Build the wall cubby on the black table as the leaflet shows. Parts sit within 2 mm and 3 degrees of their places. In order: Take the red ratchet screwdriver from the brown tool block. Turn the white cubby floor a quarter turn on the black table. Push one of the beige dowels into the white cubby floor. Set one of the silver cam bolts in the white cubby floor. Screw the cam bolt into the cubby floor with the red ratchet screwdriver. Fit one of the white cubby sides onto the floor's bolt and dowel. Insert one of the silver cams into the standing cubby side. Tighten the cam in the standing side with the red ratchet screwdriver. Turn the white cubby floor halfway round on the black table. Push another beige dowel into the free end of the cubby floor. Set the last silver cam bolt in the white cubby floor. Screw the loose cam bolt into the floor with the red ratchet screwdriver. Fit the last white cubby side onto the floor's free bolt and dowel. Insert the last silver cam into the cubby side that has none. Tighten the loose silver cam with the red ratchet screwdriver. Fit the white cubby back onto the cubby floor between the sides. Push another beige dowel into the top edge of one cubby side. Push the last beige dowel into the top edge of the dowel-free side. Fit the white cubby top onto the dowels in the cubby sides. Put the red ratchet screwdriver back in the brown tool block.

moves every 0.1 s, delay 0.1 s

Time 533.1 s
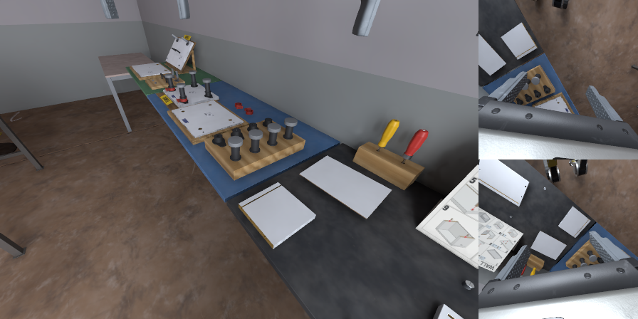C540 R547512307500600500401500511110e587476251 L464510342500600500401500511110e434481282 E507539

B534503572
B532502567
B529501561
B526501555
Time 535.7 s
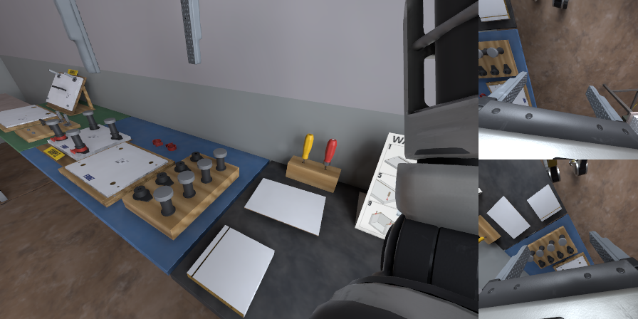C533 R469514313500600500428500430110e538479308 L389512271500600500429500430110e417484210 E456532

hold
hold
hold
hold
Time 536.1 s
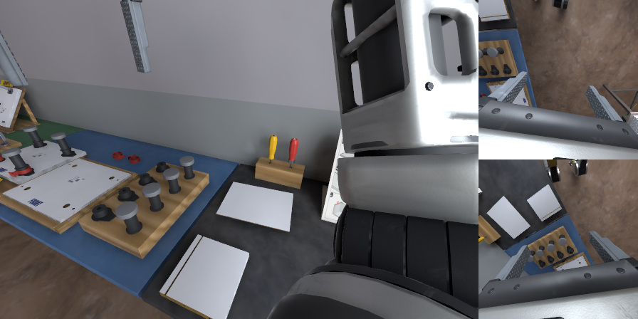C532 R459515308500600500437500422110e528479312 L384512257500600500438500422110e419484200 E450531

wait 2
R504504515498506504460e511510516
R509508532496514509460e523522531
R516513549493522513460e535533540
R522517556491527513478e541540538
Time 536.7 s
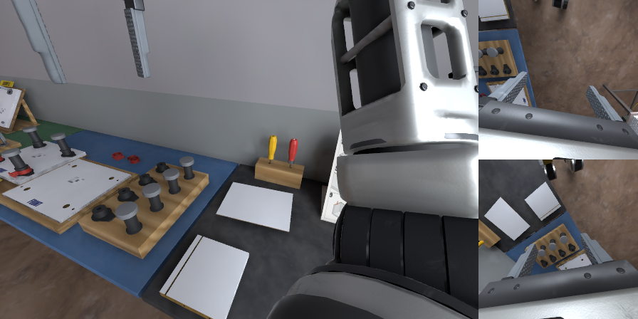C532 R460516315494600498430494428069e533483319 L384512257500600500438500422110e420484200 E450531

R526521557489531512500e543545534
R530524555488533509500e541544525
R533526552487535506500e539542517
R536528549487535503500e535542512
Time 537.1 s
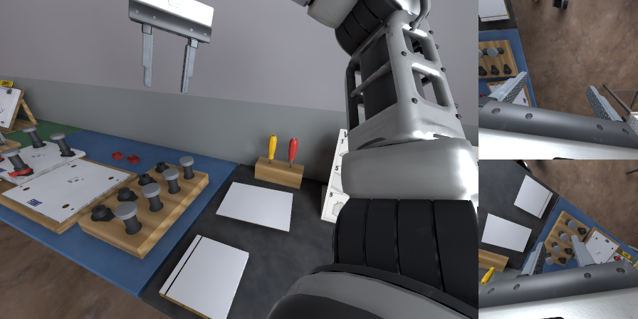C532 R470525338474596489410472467047e550501333 L384512257500600500438500422110e419484200 E450531

R539530547488536501500
R542532545488538498500
R544533543489539496500
R546533542490539494500
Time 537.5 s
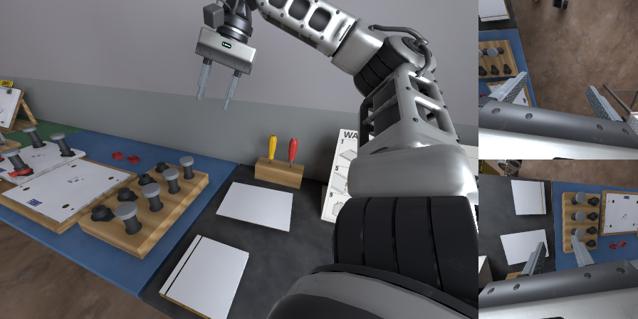C532 R487537359466593488408469524047e564518337 L384512257500600500438500422110e419484200 E450531

R548533541491539492500
R549534539492539491500
R550534538494540490500
R552534538495541489500
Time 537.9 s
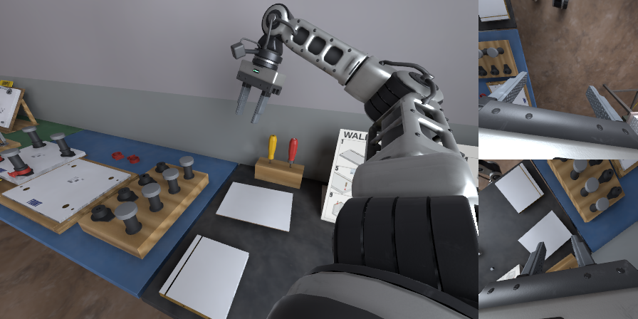C532 R507552376470595494435484574047e571530336 L384512257500600500438500422110e419484200 E450531

R553533537495541489500
R554532537496541488500
R554530537497540487500
R552528536499538488500
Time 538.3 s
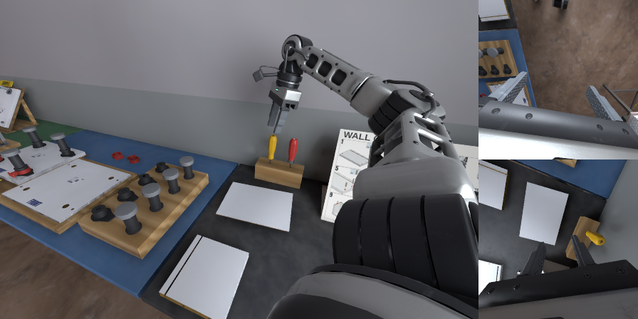C532 R529566393484599500488498599047e574536335 L384512257500600500438500422110e419484200 E450531

R542522530500531490500
R530515522500523492500
R515506512500512495500
R504501504
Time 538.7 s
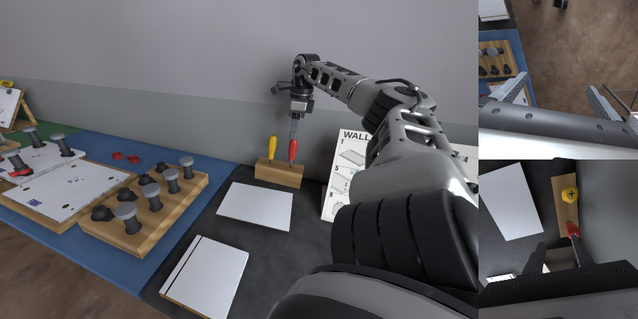C532 R547576405499600502534498594047e571534337 L384512257500600500438500422110e419484200 E450531

hold
hold
hold
hold
R502506508
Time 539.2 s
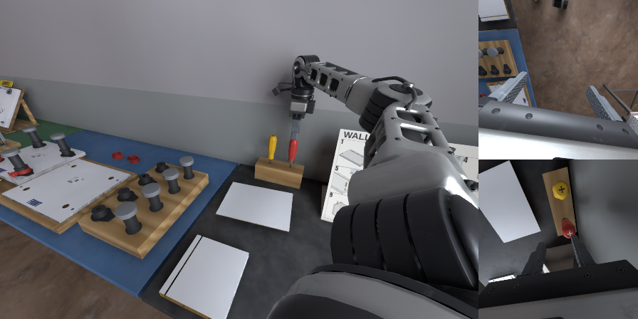C532 R548576406501600502536498593047e570533337 L384512257500600500438500422110e419484200 E450531

R505513515
R504521515
R503526509e493507504
R502530504e499513502
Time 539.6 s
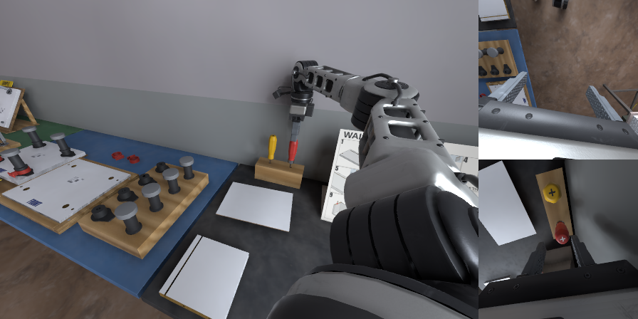C532 R550580410501600502536498593047e565532339 L384512257500600500438500422110e419484200 E450531

R501531502e501512500
R500531501e500507500
R500528501
R500521500
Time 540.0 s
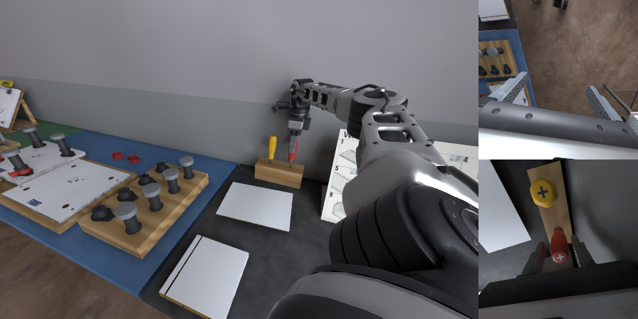C532 R550594412501600502536498593047e565536340 L384512257500600500438500422110e419484200 E450531

R501515500
R501511500
R500509501
R500506500
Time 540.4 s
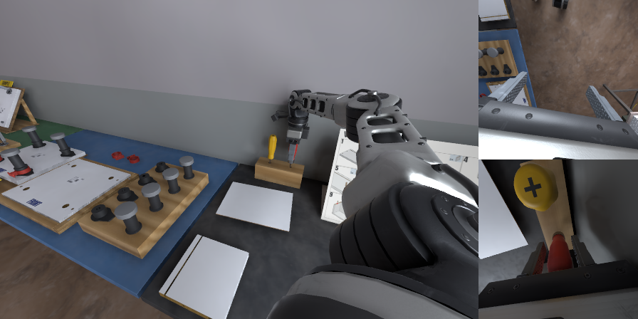C532 R550601412501600502536498593047e564538340 L384512257500600500438500422110e419484200 E450531

hold
hold
hold
R500500500500500500460
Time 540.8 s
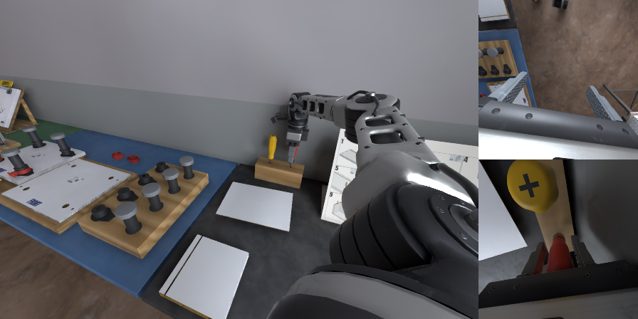C532 R550603412501600502536497593047e564538341 L384512257500600500438500422110e419484200 E450531

R500500500500500500460
R500500500500500500460
R500500500500500500490
R500500500500500500490
R500500500500500500490
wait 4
R500487500
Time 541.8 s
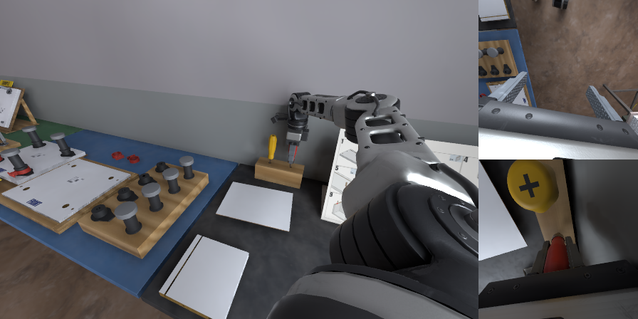C532 R550603412501600502536498593027e564538341 L384512257500600500438500422110e419484200 E450531

R499474500
R499467499
R499466499
R500464499
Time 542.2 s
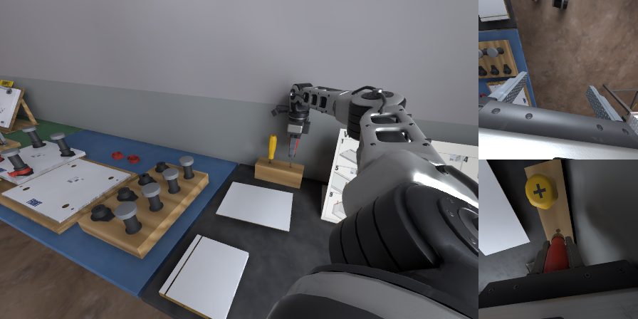C532 R550595412501600502536497593027e565536340 L384512257500600500438500422110e419484200 E450531

R497466496499499501500
R482483483494497504500
R467503469488494508500
R459517457483493510500
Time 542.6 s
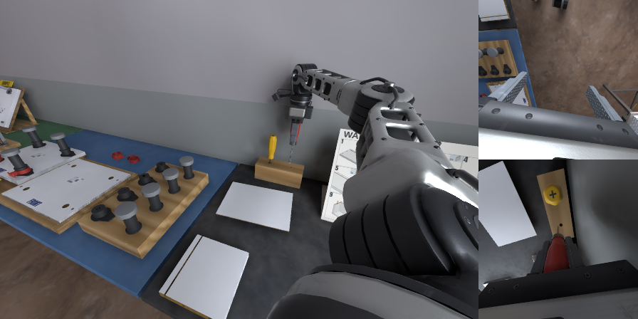C532 R547582409498600499535501594027e566534340 L384512257500600500438500422110e419484200 E450531

R457522449480493512500
R459522444478494512500
R462520440476495511500
R465516438475496510500
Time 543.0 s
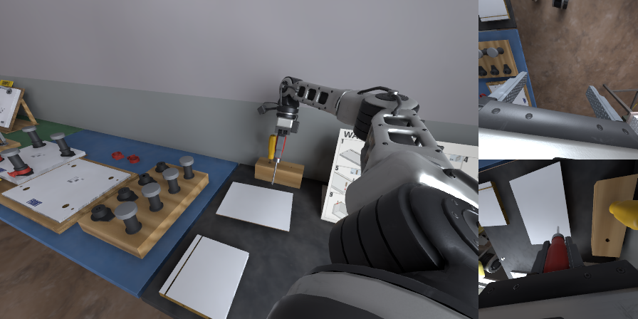C532 R530590388485595472523531592027e569538338 L384512257500600500438500422110e419484200 E450531

R467513435473496510500
R471509433472497509500
R474505432471497507500
R477500431470497506500e500503500
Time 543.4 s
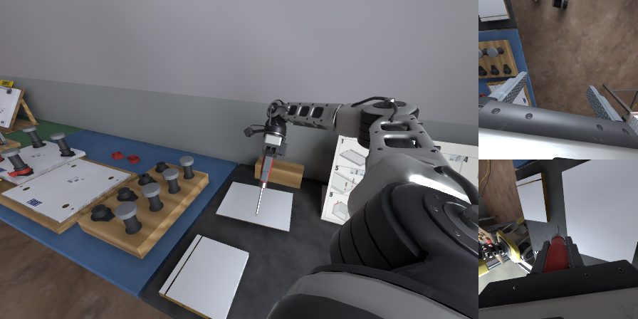C532 R518596365477578442512561578027e570541337 L384512257500600500438500422110e419484200 E450531

R479497433470497504500e498502501
R484495444474498503500
R490495459481499501500
R495497478489499501500
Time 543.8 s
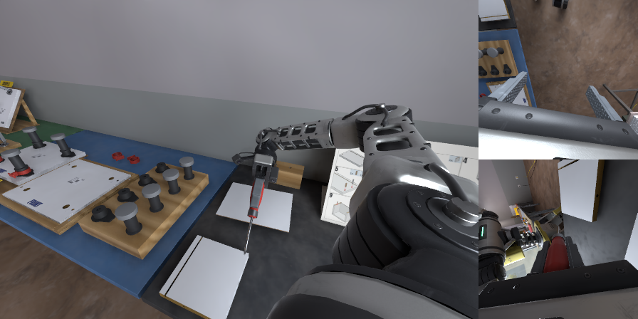C532 R509596337477546415504588547027e570543338 L384513257500600500438500422110e419484200 E450531

hold
R500500500499500500500
R500500500
hold
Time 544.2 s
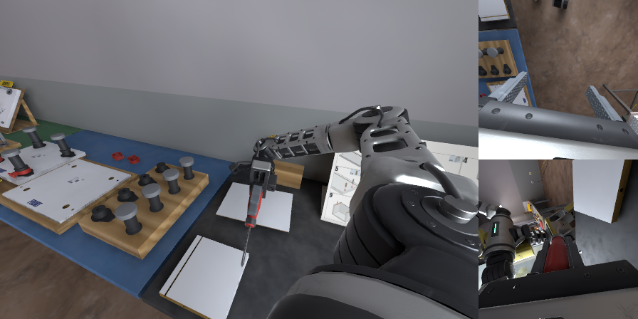C532 R507595329477534409503594534027e570543338 L384513257500600500438500422110e419484199 E450531

B499500497
B499500491
B498500483
B497500477
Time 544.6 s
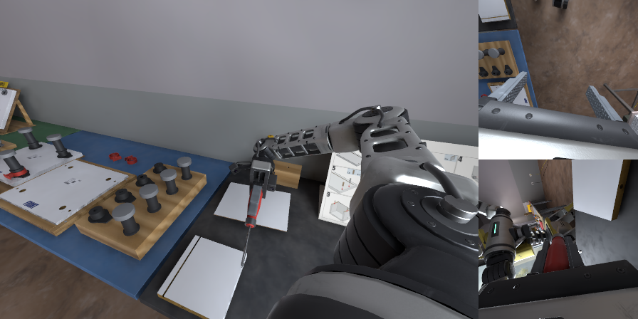C532 R507595329477534409503594534027e569543338 L384513257500600500438500422110e419484199 E450531

L500500501 B496500470
R501500500 B495500464
B495500458
L501500500 B494500452
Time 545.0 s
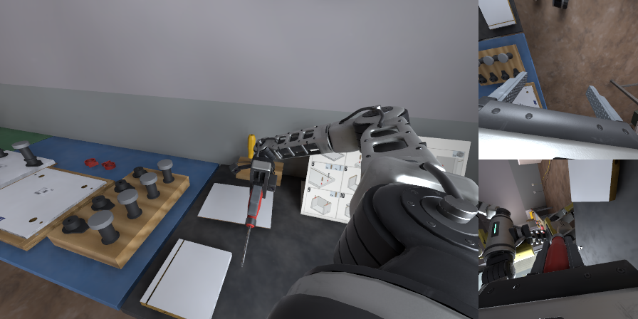C532 R507595329477534409503594534027e570543338 L384513257500600500438500422110e419484200 E450531

B493501446
B493501441
R501499500 L501500500 B492501437
L500500501 B492500432
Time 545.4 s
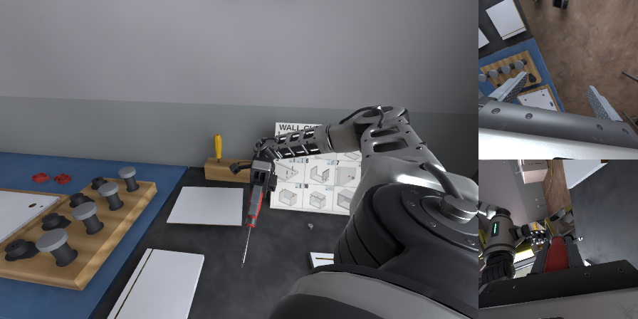C532 R508595329477534409503594534027e570543338 L385513257500600500438500422110e419484200 E450531

B491500428
R501500500500501500500 B490500424
B490501421
B490501419
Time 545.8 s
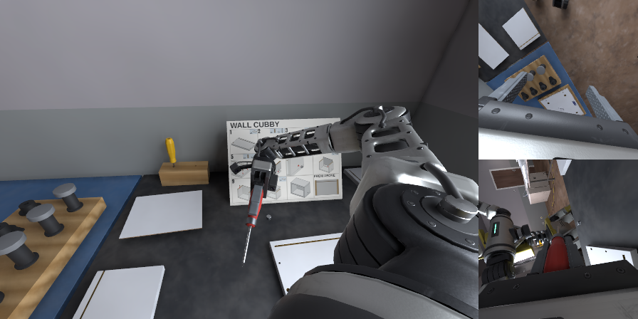C532 R508595329477534409504594534027e570543337 L385513258500600500438500422110e419484200 E450531

B490501417
B489501415
B489501414
L500500500 B489501413
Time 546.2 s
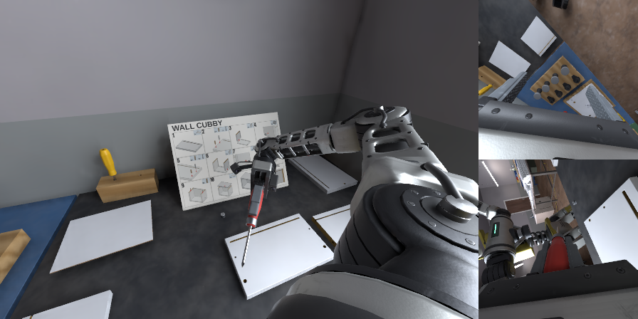C532 R508595329476534409504594534027e566543340 L385513258500600500438500422110e420484197 E450531

B489501413
B489501414
B490501416
B490501417
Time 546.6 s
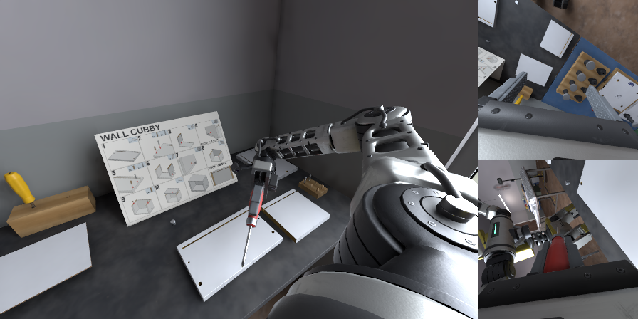C532 R508595329476534409504594534027e566543340 L385513258500600500438500422110e420484198 E450531

B490501419
B490500422
B491500425
B491500429
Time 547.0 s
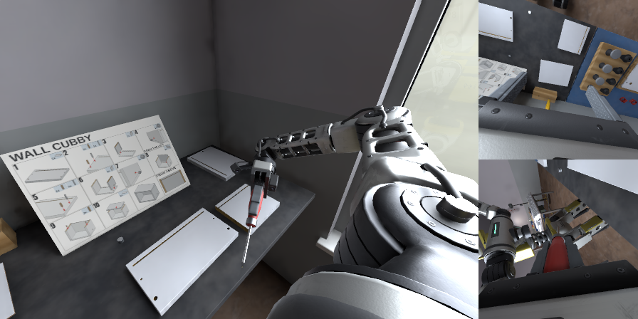C532 R508595329476534409504594534027e570543337 L385513258500600500438500422110e419484200 E450531

B491501433
L500500499 B492501438
B493501442
R499500500500499500500 B494500448
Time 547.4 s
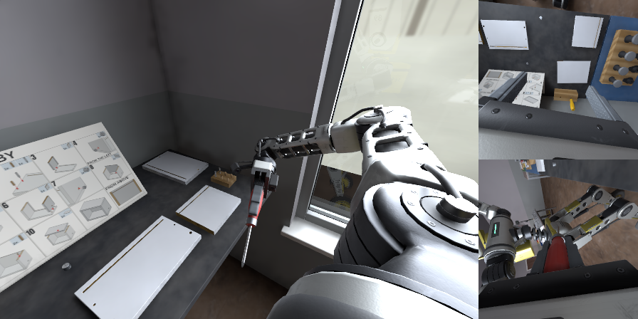C532 R508595329476534409504594534027e567543339 L385513258500600500438500422110e419484199 E449531

B494500454
L500500499 B495500460
B496500465
B497500472
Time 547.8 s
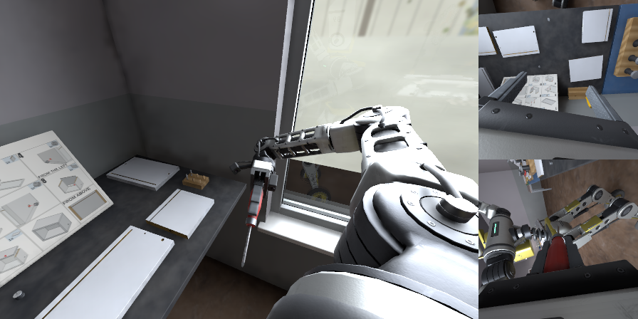C532 R508595329477534409503594534027e570543338 L385513258500600500438500422110e419484200 E449531

R499500500 B497500479
B498500486
R499499500 L499500499 B499500492
L499500499
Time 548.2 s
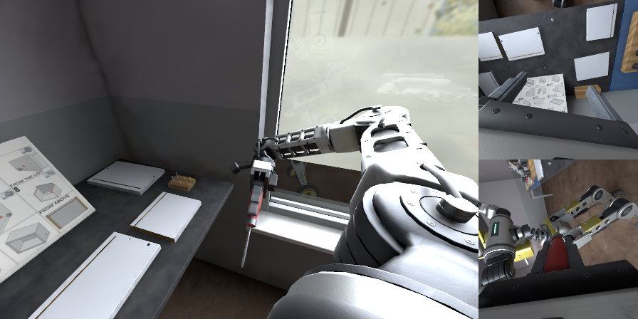C532 R508595329477534409503594534027e570543338 L385513257500600500438500422110e419484200 E449531

R499500500
hold
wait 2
E507503
E529510
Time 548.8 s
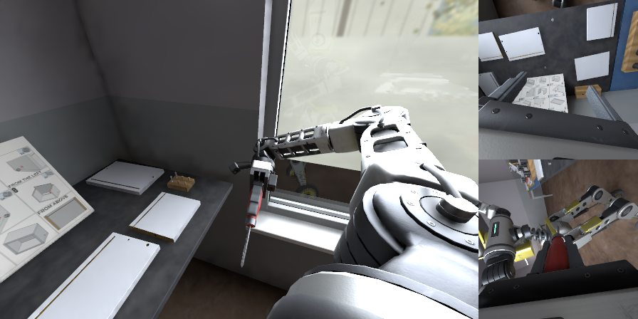C532 R507595329477534409503594534027e570543338 L384513257500600500438500422110e419484199 E450531

E562521
E597533
E624542
E638547
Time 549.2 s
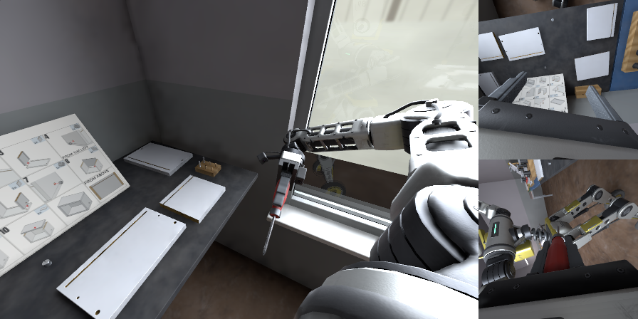C536 R528593325459534415510594533027e591542322 L393511280500600500423500436110e415483217 E461535

E636547
E620541
E591531
E555519
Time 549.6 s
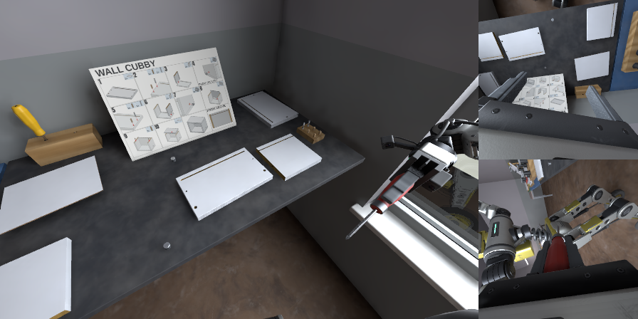C548 R576589297420534451526594522027e627537260 L438507331500600500401500487110e423478266 E494547

hold
hold
hold
hold
